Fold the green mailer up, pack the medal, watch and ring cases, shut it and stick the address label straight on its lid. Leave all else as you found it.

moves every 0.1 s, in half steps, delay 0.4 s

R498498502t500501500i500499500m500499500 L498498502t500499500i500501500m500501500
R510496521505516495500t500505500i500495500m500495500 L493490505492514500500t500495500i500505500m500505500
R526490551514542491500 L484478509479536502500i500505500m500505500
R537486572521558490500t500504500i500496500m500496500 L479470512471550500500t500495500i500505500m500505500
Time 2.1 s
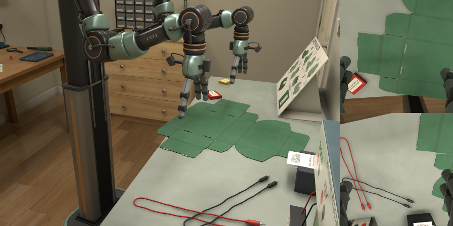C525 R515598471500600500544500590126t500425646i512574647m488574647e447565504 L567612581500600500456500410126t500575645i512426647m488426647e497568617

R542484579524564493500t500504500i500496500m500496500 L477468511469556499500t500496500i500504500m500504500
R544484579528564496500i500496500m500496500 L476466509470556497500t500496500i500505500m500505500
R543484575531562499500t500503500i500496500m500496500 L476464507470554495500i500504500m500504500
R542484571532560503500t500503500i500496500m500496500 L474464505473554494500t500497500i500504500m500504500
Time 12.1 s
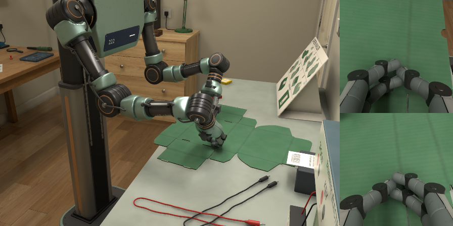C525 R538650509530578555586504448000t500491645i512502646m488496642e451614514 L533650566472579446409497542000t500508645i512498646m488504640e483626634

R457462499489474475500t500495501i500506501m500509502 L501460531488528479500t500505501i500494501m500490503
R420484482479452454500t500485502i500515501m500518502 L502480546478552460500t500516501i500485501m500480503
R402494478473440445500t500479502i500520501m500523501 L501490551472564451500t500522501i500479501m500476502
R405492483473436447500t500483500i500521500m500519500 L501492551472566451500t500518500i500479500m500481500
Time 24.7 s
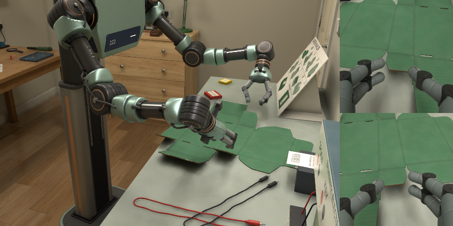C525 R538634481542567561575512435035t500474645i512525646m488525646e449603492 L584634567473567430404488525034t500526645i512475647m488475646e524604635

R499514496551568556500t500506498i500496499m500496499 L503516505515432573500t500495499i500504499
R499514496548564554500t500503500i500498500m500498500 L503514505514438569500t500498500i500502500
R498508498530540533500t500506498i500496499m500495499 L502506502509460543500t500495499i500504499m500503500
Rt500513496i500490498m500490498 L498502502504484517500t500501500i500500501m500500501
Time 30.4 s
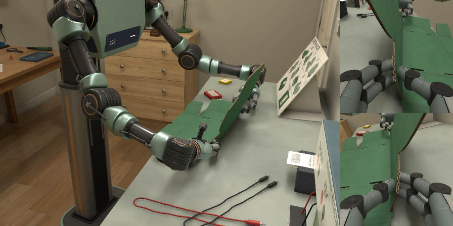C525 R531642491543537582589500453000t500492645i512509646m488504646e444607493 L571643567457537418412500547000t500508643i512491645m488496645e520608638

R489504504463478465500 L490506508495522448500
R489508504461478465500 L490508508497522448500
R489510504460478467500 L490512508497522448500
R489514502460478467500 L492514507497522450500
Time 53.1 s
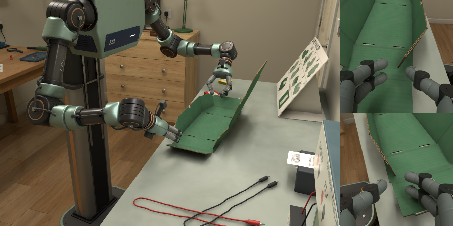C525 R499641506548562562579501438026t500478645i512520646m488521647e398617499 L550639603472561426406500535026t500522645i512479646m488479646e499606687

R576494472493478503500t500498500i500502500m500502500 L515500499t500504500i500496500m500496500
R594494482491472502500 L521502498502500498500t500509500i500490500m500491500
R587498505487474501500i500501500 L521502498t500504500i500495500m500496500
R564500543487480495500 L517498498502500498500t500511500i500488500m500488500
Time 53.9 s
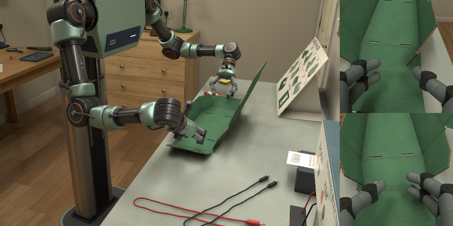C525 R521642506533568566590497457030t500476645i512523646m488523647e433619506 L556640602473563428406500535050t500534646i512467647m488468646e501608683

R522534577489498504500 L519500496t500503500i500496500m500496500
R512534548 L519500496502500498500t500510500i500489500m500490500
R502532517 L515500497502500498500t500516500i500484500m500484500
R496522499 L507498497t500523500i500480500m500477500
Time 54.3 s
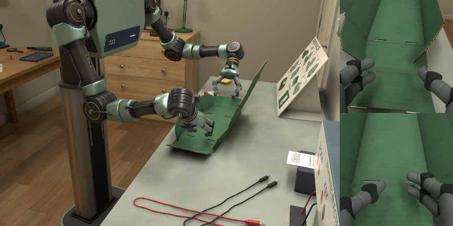C525 R527646525533572561592491462030t500476645i512523646m488523647e440622525 L560640602473566430407500536066t500542646i512459647m488459647e504609678

R492520498 Lt500524499i500480500m500480500
Rm500502502 Lt500516499m500488500
Lt500507500i500490500m500491500
Rm500502503 Lt500502500i500495500m500495500
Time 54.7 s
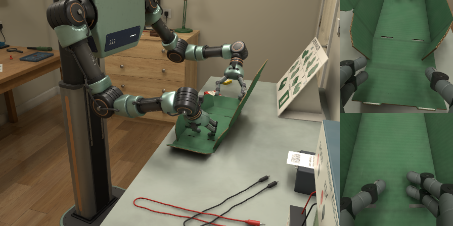C525 R530650531533574559592489463029t500476645i512523646m488521645e442622532 L563640601473567430407500536093t500555646i512446647m488446647e507609675

Rm500504503
Rt500504499i500497499m500501501 L499498496
Rt500507498i500494498m500498500
Rt500507498
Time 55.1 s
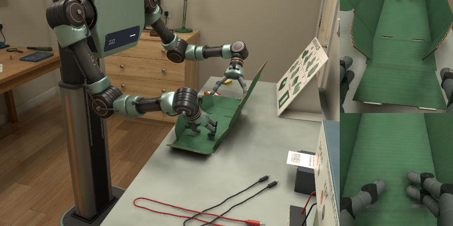C525 R530650531533574559592488463029t500476645i512523646m488522645e442622532 L563641601473567430407500536126t500575646i512426647m488426647e507609674

Rt500497501i500503501m500501503
Rm500502504 L498498498
Rm500503504
Rm500503504 L498508489500502500500
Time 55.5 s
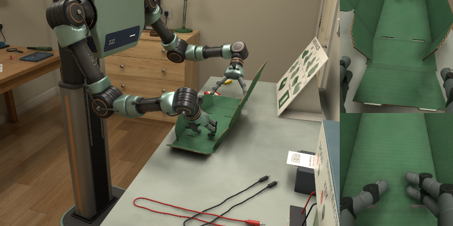C525 R530650531533574559592488463021t500481644i512518645m488521644e442622532 L564641601473567430407500536126t500575645i512426647m488426647e507610674

L499524477500506500500
L493526466500508500500
Rm500504503 L489516459502506500500
Rm500504504 L485508458
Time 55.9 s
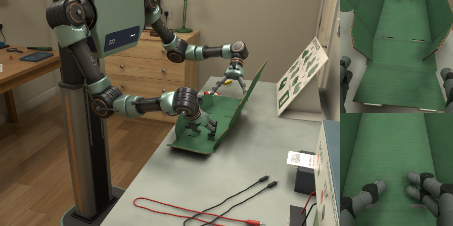C525 R530650531533574559592488463029t500476645i512523646m488522645e442622532 L563641600473567431407500537126t500575645i512426647m488426647e507610673

Rm500505504 L483504457
L483502466t500491500i500506500m500509500
Rm500506503 L490500481t500488500i500501500m500512500
Rm500506503 L495500493t500488500m500510500
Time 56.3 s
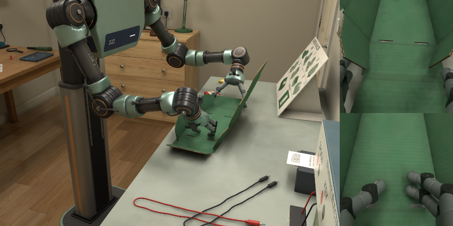C525 R530650531533574559592488463029t500476645i512523647m488521646e442622532 L561646593470567432409500541126t500575645i512426647m488426647e506614664

L495500497t500491499m500510499
Rm500507503 L495500497t500500501m500510500
L497500497t500507500m500510499
L497500495m500511500
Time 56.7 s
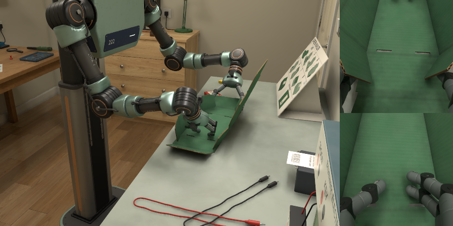C525 R530650531533574559592488463029t500476645i512523647m488521646e441622532 L559646588470567432409500540116t500565646i512427647m488437647e505616661

Rm500508503 L495500495t500501500m500499500
L495500497t500487502i500509503m500505501
L495500497t500475503i500518505m500513501
Rm500508503 L495498495t500469501i500524505m500522499
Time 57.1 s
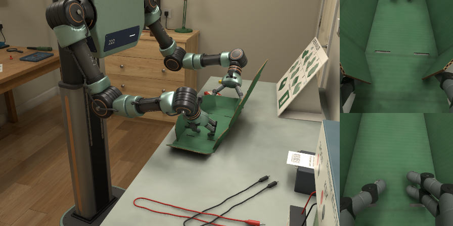C525 R530650531533574559592488463029t500476645i512523647m488522646e441622532 L558646588470567432409500540113t500567646i512426647m488447647e504616661

Rm500508503 L495500495t500478500i500520504m500517499
Rm500509503 L495500497t500483497i500522500m500515498
L495500497t500489497i500514498m500509498
Rm500509504 L495498495t500495497i500508496
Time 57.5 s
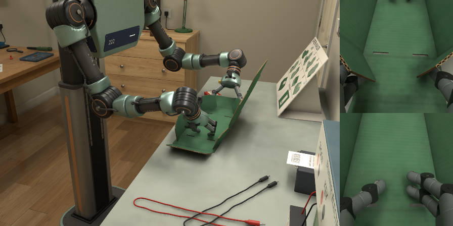C525 R530650531533574559592488463029t500476645i512523647m488522646e441622532 L557646587470567432409500540089t500552648i512436650m488456648e503617661

Rm500509504 L495498495t500489496i500513495m500513498
Lt500497499i500512496m500495501
Rm500510504 L498500498t500500499m500492501
Lt500507501i500502499m500486502
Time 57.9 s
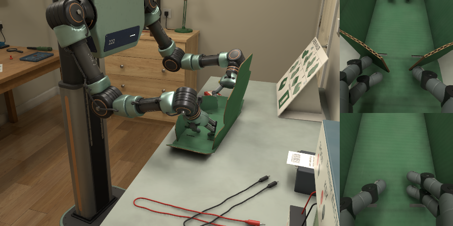C525 R530650531533574559592488463029t500476645i512523647m488522646e441622532 L556646587470567432408500540049t500531646i512457651m488473645e503617661

Lt500509501i500497500m500489501
Lt500510501i500495500m500492500
Rm500511504 Lt500508501i500494500m500494500
Lt500506501i500495500m500495500
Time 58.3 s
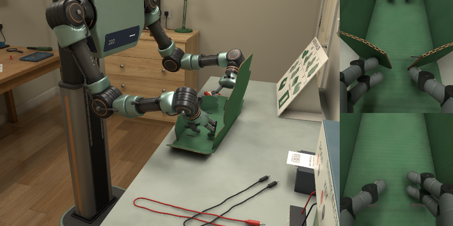C525 R530650531533574559592488463029t500476645i512523647m488522646e441622532 L555646586470567432409500540042t500528644i512466646m488471646e502617661

Lt500505500i500496500
L499500496m500497500
L492502488502500498500t500504500i500497500m500497500
Rm500511504 L485504482t500504500i500496500m500496500
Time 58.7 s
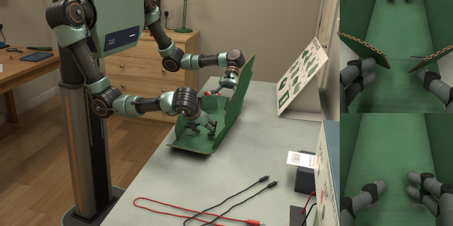C525 R530650531533574559592488463029t500476645i512523647m488522646e441622532 L555646586470567432409500540061t500539645i512461646m488461646e502617661

L482506478504500499500t500505500i500496500m500496500
L485504474
Rm500512504 L486506470500498500500i500497501
L485506466t500502501
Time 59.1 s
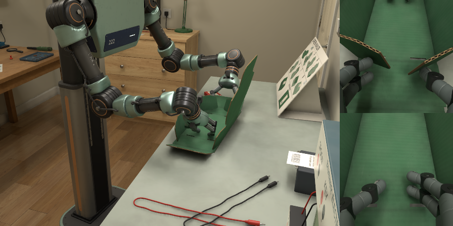C525 R530650531533574559592488463029t500476645i512523647m488522646e441622532 L554647585470568433409500540070t500544645i512457646m488457646e501618659

L485506464498498502500
L487506464498496500500
L486506462497498497500
L485504464495502495500
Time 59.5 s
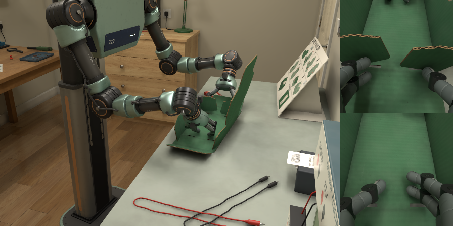C525 R530650531533574559592488463029t500476645i512523647m488523646e441622532 L550648579471568433408500540076t500547645i512453647m488455646e498621655

L487504466494506489500
L488508471495508487500i500501500
L492520482496506491500
L499526494499502496500
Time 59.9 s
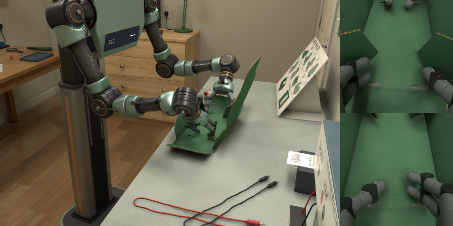C525 R530650531533574559592488463030t500476645i512523647m488523646e441622532 L547649572473567431408503539077t500548646i512453647m488455646e494623649

Rm500512503 L500526498
Lt500499500
Lt500501500i500499500
Rm500510503 Lt500501500
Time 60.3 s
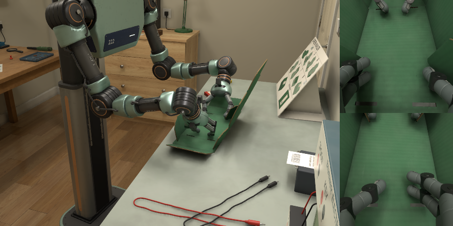C525 R529650531533574559592488463030t500476645i512523647m488524647e441622532 L545650568474566430410510543076t500548645i512454647m488455646e492624646

R498514489 Lt500500501
R491490465505500505500m500509503 L502524498t500500501m500499501
R483470437507500504500
R480460416510500500500m500498499 Lm500498501
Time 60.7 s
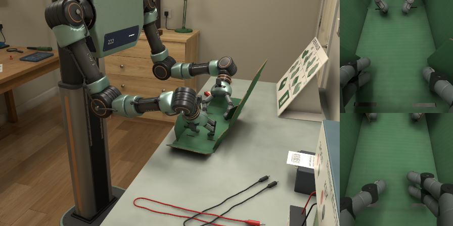C525 R529650531533574559592488463030t500476645i512523647m488525647e441622532 L545650568473566430410509543076t500547645i512454647m488455646e492624645

R472466404510502500500m500492498
R465476400513508505500m500491497 Lt500498501m500496501
R463486406514512509500t500493500i500506500m500500498
R476494433510508508500t500491500i500508500m500505499 Lt500497501m500495501
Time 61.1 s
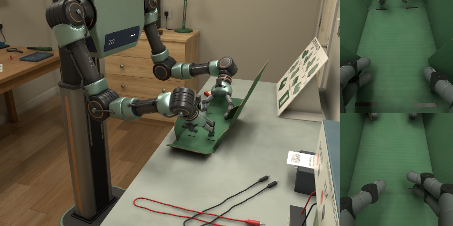C525 R525644520532572562592490463034t500476645i512523647m488532649e439621520 L545650568473566430410509543076t500549645i512454647m488456646e492624646

R486500462507504506500t500495500i500505500m500504500
R495506485t500490500i500510500m500510500 Lm500495500
R501508496500498502500t500495500i500506500m500505500 Lt500497501m500494500
R504508501t500488500i500512500m500512500
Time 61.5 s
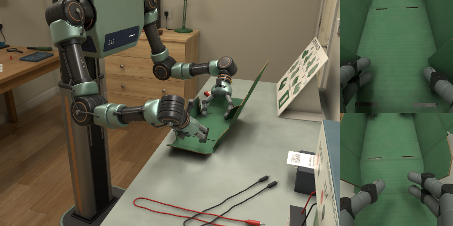C525 R518641502533568566590497457036t500473645i512526647m488526647e433618504 L545650568473566430410509543076t500549645i512454647m488456647e492624646

R503508503500498500500t500496500i500504500m500504500 Lt500497501i500499499
R503508503500496500500t500490500i500511500m500511500
R502508500t500496500i500505500m500505500 Lm500494500
R502508500500498500500t500488500i500512500m500512500 Lt500497501
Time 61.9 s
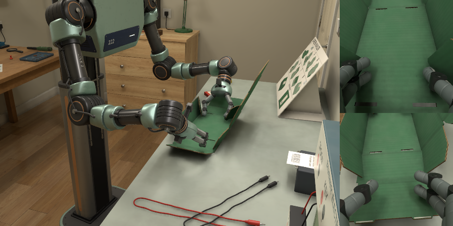C525 R517642499532567567590500457053t500464645i512535647m488534647e432616500 L545650568473566430410509543076t500548645i512454647m488455647e492624646

R502510500500498500500t500483500i500517500m500517500 Li500498500
Rt500476500i500523500m500523500 Lm500494501
Rt500479500i500523499m500523499 Lt500496501i500498501
Rt500487500i500515499m500515499
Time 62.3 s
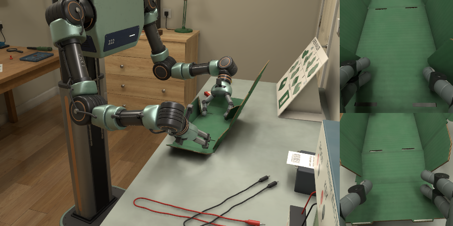C525 R517644500531567568591500459074t500454646i512545647m488545647e433616501 L545650568473566430410509543077t500548645i512454646m488454646e492624646

Li500499501
Rt500496499 Lm500496500
Rt500498499
R504502499 Lm500498500
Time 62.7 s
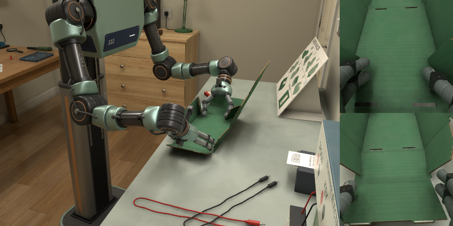C525 R517644500530567568591500459123t500429646i512570647m488570647e433616501 L545650568473566430410509543078t500548646i512453646m488453647e492624646

R505504497 Lt500494500i500504500m500503500
Lt500491500i500506500m500505500
Lm500506500
Lt500492500m500505500
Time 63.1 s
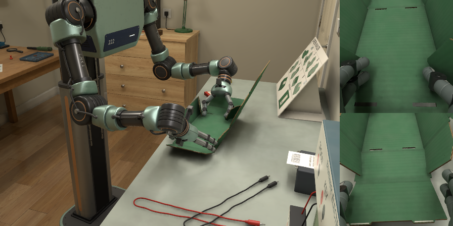C525 R518644500530567568591500459126t500425645i512574646m488574646e433616501 L545650568473566430410509543078t500548646i512453647m488453647e492624646

Lt500494500i500500499m500504500
Rt500498499i500502499m500502499 Li500499500
Rt500490495i500510495m500510495
Rt500481488i500520489m500520489
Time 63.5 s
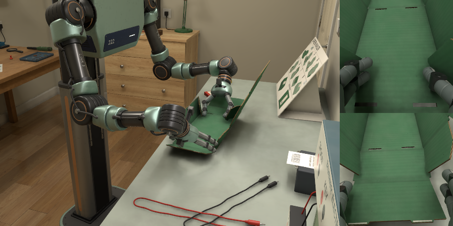C525 R518645500530567568591500459126t500425645i512574646m488574646e434616501 L545650568473566430410509543075t500548645i512458647m488453647e492624646

Rt500477483i500524485m500524485
Rt500482485i500519486m500519486
Ri500511491m500511491
hold
hold
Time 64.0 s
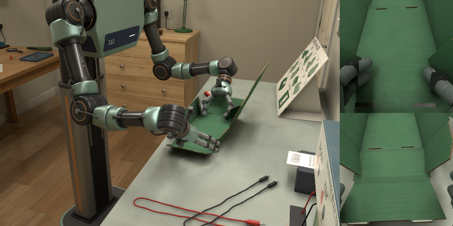C525 R518645500530567568591500459126t500408635i512591637m488591637e434616501 L545650568473566430410509543076t500548645i512457647m488453646e492624645

R503502503
R508512518 Lt500495501
R517520536 Lt500496501i500499500m500502501
R521518546 Lt500497501
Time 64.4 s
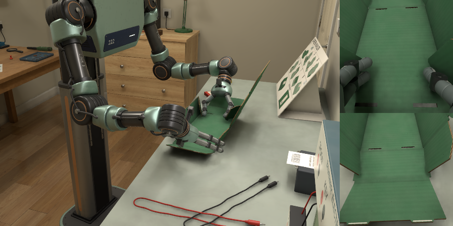C525 R518645500530567568591500459126t500399626i512601629m488600630e434616501 L545650568473566430410509543076t500548645i512457647m488453646e492624645

R521512544 Li500498500
R519508543 Lm500501500
R518506541
R511502525 Lt500497501
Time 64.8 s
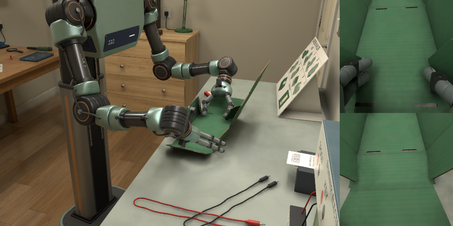C525 R521648506530567568591500459126t500398626i512601629m488601630e435618506 L545650568473566430410509543077t500549645i512457647m488454647e492624645

hold
Ri500502499
Rt500504504i500501500m500495503
Rt500512510m500487508
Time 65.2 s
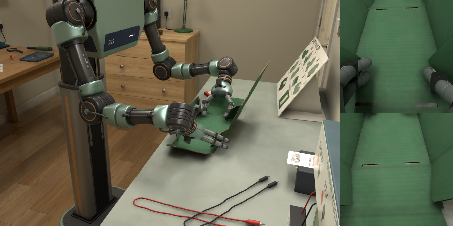C525 R524649514530567568591500459126t500398626i512601629m488601630e438620513 L545650568473566430410509543077t500549645i512456647m488454646e492624645

Rt500512510m500487508
Rt500498499i500499501m500488508
Rm500488508
Rt500493494m500488507
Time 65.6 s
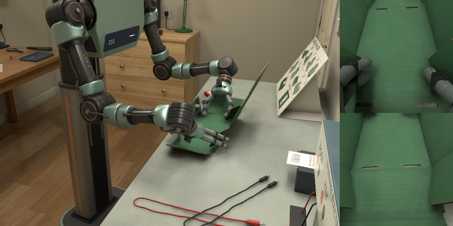C525 R524649514530567568591500459126t500402629i512603628m488595633e438620513 L545650568473566430410509543077t500549645i512456647m488454646e492624645

Rm500488506
Rm500489504
Rm500491502
Rm500487501
